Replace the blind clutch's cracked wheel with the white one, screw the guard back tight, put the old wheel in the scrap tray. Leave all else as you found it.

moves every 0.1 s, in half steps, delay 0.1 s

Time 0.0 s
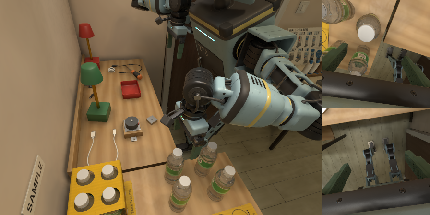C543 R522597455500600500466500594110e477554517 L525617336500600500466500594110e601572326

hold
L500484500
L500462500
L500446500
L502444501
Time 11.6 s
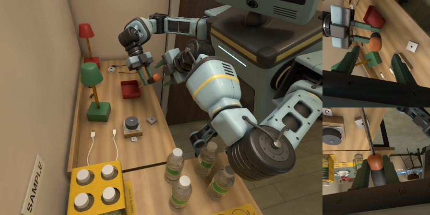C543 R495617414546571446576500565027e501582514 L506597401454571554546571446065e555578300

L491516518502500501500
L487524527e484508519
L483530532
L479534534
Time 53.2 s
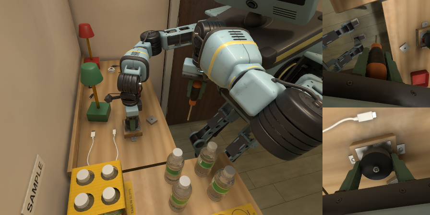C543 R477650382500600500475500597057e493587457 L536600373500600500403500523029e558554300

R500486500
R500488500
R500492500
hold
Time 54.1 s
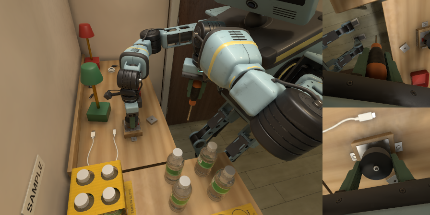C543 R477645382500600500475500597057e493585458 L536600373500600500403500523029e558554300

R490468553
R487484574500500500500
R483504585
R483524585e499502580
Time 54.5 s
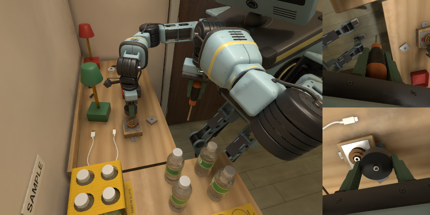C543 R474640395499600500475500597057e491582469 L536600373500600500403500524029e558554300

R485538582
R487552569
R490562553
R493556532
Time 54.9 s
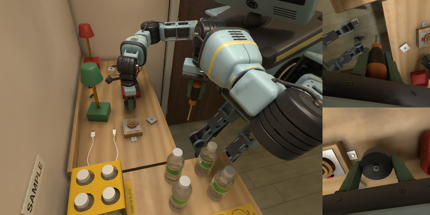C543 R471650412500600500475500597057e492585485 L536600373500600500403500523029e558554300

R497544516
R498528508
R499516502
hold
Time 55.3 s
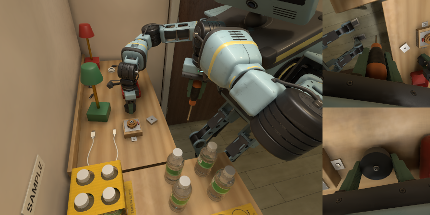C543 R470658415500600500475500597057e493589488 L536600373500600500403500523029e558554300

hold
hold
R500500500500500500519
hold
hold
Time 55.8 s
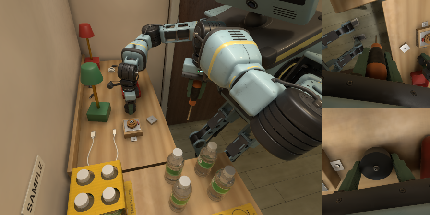C543 R470659415500600500475500597067e493590488 L536600373500600500403500523029e558554300

hold
R500492500
R500478500
R503460495
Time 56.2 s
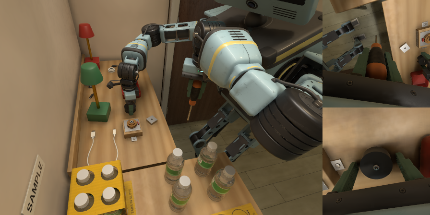C543 R470657415500600500475500597076e493589488 L536600373500600500403500524029e558554300

R503444484
R507438468
R511444450
R512456433500500500495
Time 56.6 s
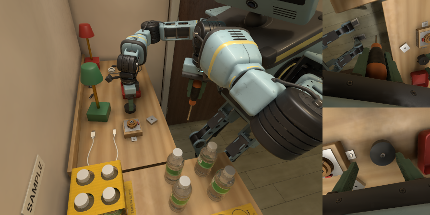C543 R471646410500600500475500597076e492585486 L536600373500600500403500523029e558554300

R513468422
R516482417500500500496
R516496417
R514512425
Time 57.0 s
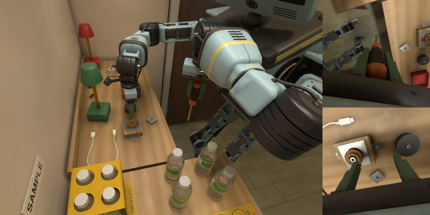C543 R475640393500600500475500597067e491582471 L536600373500600500403500523029e558554300

R510528443
R507538463
R503540484500500500500
R500534496
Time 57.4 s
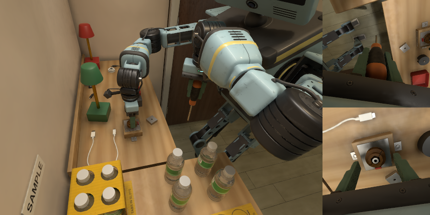C543 R477647382500600500475500597067e493586457 L536600373500600500403500524029e558554300

R500522500
R502514501
hold
hold
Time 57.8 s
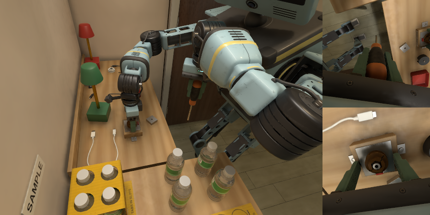C543 R477650382500600500475500597067e493587457 L536600373500600500403500524029e558554300

R498498499500500500496
hold
R500500500500500500496
hold
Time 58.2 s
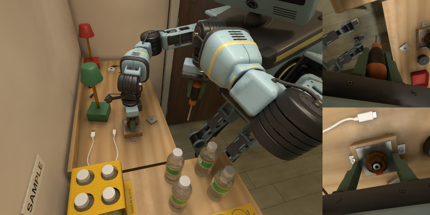C543 R477650382500600500475500597059e494587457 L536600373500600500403500523029e558554300

R500500500500500500496
R500500500
R500500500500500500496
hold
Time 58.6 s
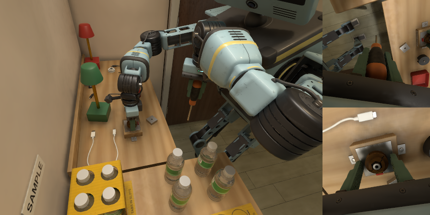C543 R477650382500600500475500597051e493587457 L536600373500600500403500523029e558554300

R500500500500500500496
hold
R500500500500500500496
hold
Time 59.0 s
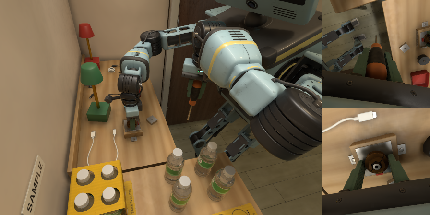C543 R477650382500600500475500597043e494587457 L536600373500600500403500523029e558554300

R500500500500500500496
hold
R500500500500500500496
hold
R500500500500500500505
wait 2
R500488500
R501474503
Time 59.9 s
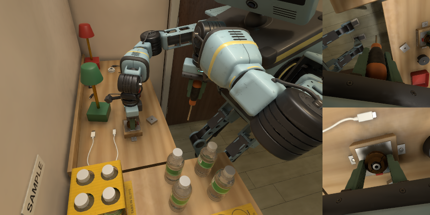C543 R477650382500600500475500597043e493587457 L536600373500600500403500524029e558554300

R506462516
R510460534
R520466565
R525478587
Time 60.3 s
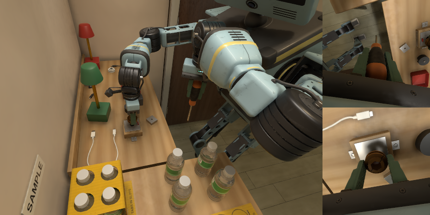C543 R478643385499600500475500597043e492584461 L536600373500600500403500523029e558554300

R527494600
R529508601e503496604
R530522599
R529532596
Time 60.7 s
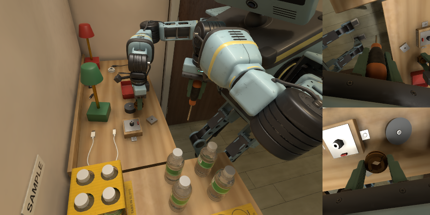C543 R483641406499600500475500597043e491582483 L536600373500600500403500524029e558554300

R525548585
R519560571
R511560545
R507550523
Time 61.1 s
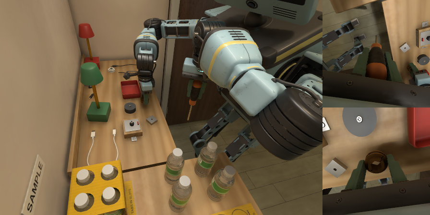C543 R489651424500600500475500597043e496586501 L536600373500600500403500524029e558554300

R502532510
R501516503
R500506500
hold
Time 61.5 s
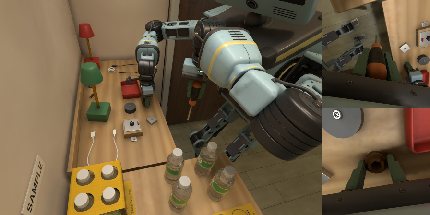C543 R490659428500600500475500597043e497590503 L536600373500600500403500523029e558554300

hold
R500502500499500502519
hold
R500502500500500500500
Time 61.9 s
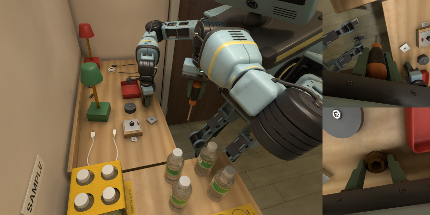C543 R490659427500600500475500597049e497590503 L536600373500600500403500523029e558554300

hold
R499490502
R498476504500502500500
R489458513500510500500
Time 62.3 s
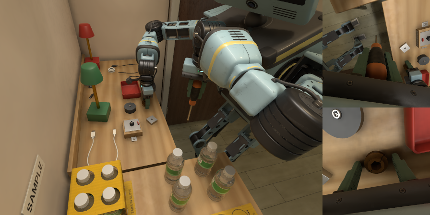C543 R490658428500600500475500597062e497589504 L536600373500600500403500524029e558554300

R476446531500520500500
R460446552500530500503
R446456571500538500500e522468555
R435468584500542500500
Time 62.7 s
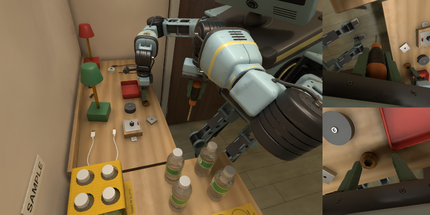C543 R485648434499600500489500599062e499585510 L536600373500600500403500523029e558554300

R432478590500542500500
R432486590500542500500
R431490589500542500500
R430496591500542500500
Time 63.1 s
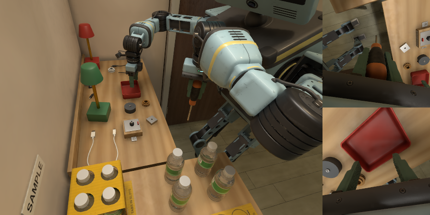C543 R470643453500600500521500598065e505580522 L536600373500600500403500524029e558554300

R430498591500542500503
R432500591500540500500
R431502589500540500500e508490511
R431504589502542501500
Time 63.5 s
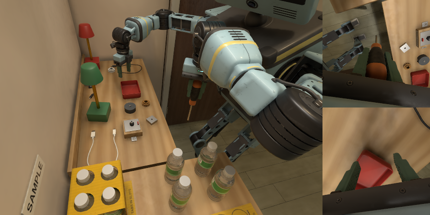C543 R454642473500600500551500586068e509580528 L536600373500600500403500523029e558554300

R430506591502542501500
R431512589500542500500
R432518587499542502500
R440522578502538501500
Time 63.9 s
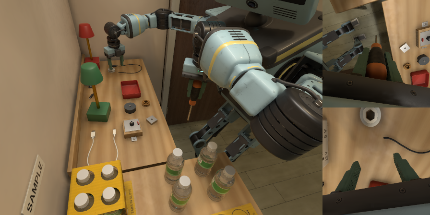C543 R439643493500600500576500565068e508579526 L536600373500600500403500523029e558554300

R452524563502530501500
R468520538499520502500
R486510515
hold
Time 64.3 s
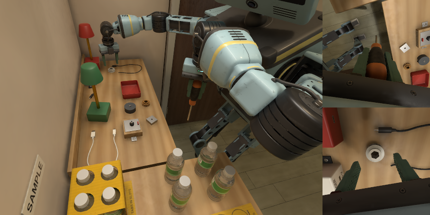C543 R428648508500600499589501545068e504582519 L536600373500600500403500524029e558554300

R501500498502500501500
hold
hold
R499514497
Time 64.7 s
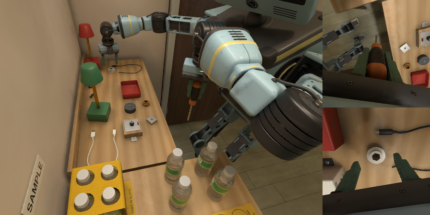C543 R428648508499600500589501545068e504582520 L536600373500600500403500524029e558554300

R500530496
R500540496
R500540496
R501532498
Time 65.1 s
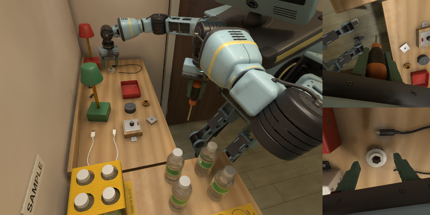C543 R428654507499600500589501545068e503584518 L536600373500600500403500523029e558554300

R500520500
R500510500
hold
hold
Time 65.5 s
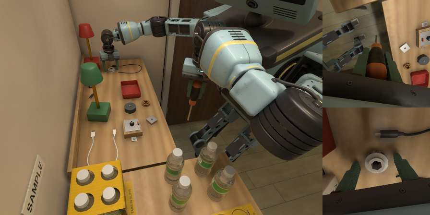C543 R428659507499600500589501545068e503587517 L536600373500600500403500523029e558554300

hold
R500500500501500498460
R500500500501500498460
R500500500500500500460
R500500500500500500460
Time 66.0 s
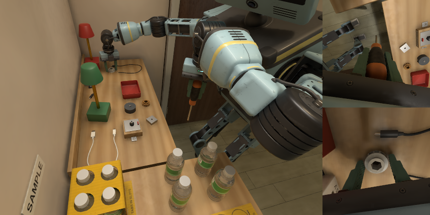C543 R428659507500600500589500545043e503587516 L536600373500600500403500523029e558554300

R500500500500500500490
R500500500500500500490
R500500500500500500490
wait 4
R506484496500498500500
R517466488500494500500
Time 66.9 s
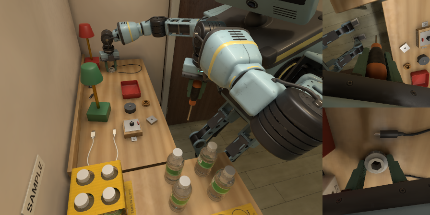C543 R428658506500600500589500546042e503586517 L536600373500600500403500523029e558554300

R535452473500486500500
R555448451500476500500
R562452430500472500500
R566460414500470500500e518478527
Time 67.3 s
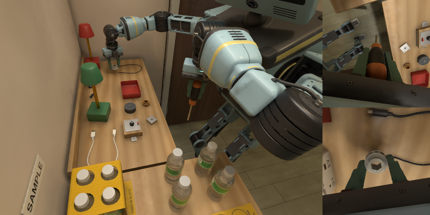C543 R437648499499600501582500557042e508582525 L536600373500600500403500524029e558554300

R565468402498468499500
R562474399499466497500
R557480394501466498500
R554482393501468498500
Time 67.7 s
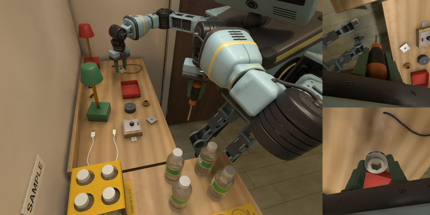C543 R451642477499600500566500575042e510579528 L536600373500600500403500523029e558554300

R550484391498468499500
R548486390498468499500e470498457
R548488390500468500500e464494445
R547490389501468498500
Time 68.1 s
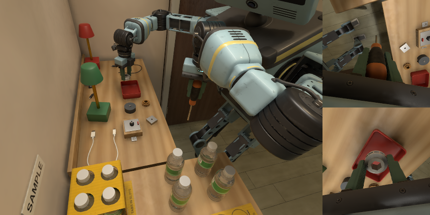C543 R464638450499600500543500590042e502579517 L536600373500600500403500523029e558554300

R543494388501468498500
R541494387498468499500
R539496386498468499500
R537496387500468500500
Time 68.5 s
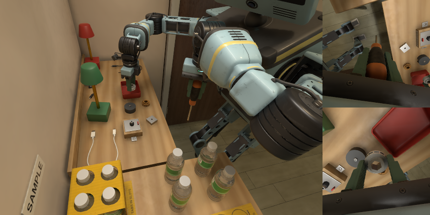C543 R473637425500600500520500598042e494580500 L536600373500600500403500524029e558554300

R533498385500468500500e477498400
R530502383498468499500e483496396
R522508384498468499500
R514512387500468500500
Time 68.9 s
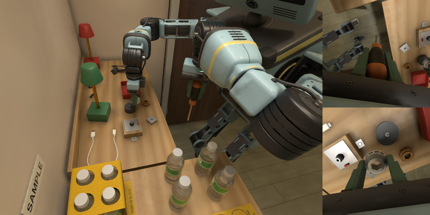C543 R479637403501600500498500600042e491580482 L536600373500600500403500524029e558554300

R499520402499470502500
R484528422499474502500
R482526454498484499500
R485520480498492499500
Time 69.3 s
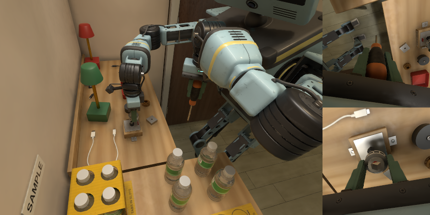C543 R478642383500600501477499597042e492582460 L536600373500600500403500523029e558554300

R491512496
hold
hold
R499504502
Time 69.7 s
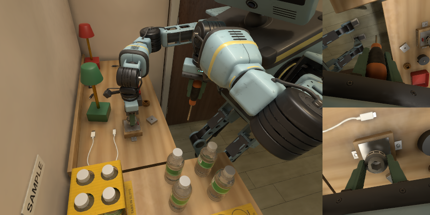C543 R477644382501600500475500597042e493583457 L536600373500600500403500524029e558554300

R499508502
R499510502500502500500
R500512500
R500514500
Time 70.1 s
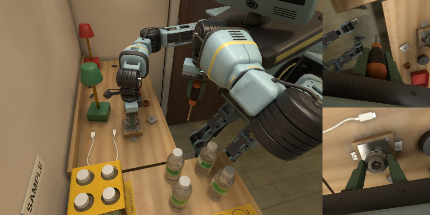C543 R477645382500600500476500597042e493584457 L536600373500600500403500523029e558554300

R500514500
hold
R500502500
hold
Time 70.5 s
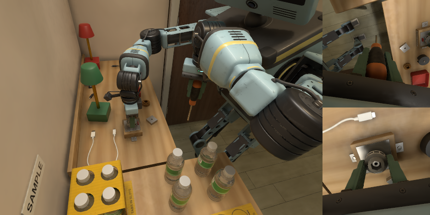C543 R477648382500600500476500597042e493585457 L536600373500600500403500523029e558554300

hold
R500508500
R500516500
R500518500
R500512500
R500506500
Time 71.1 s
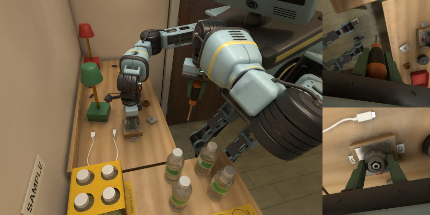C543 R477650382501600500476500597042e493587457 L536600373500600500403500523029e558554300

hold
hold
R500506500500500500520
hold
hold
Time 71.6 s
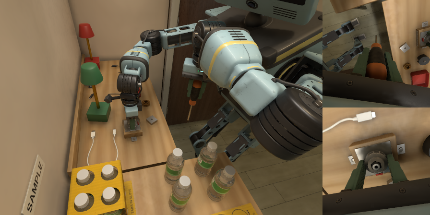C543 R477651382501600500476500597050e493587457 L536600373500600500403500524029e558554300

hold
R499492502
R498476504
R498462514499500502506
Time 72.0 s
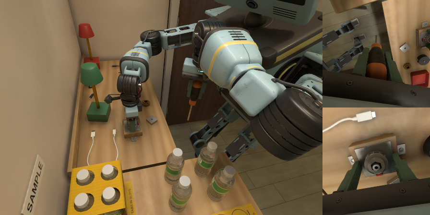C543 R477651382501600501476500597062e493587457 L536600373500600500403500523029e558554300

R494456535
R488464561500500500513
R484480583
R482498593500498500505
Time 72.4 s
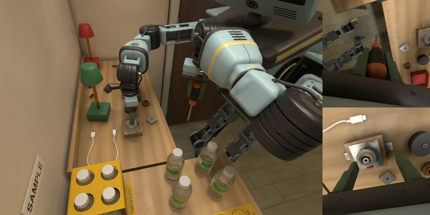C543 R475642389500600500476500597077e491582465 L536600373500600500403500523029e558554300

R483510596
R485520586
R488526567
R493522543
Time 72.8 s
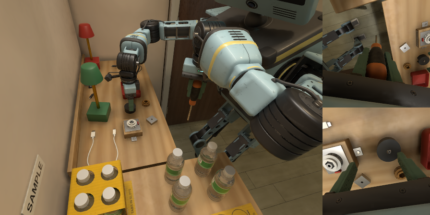C543 R471644410500600500475500597082e491583484 L536600373500600500403500524029e558554300

R496510518
R499502502
hold
hold
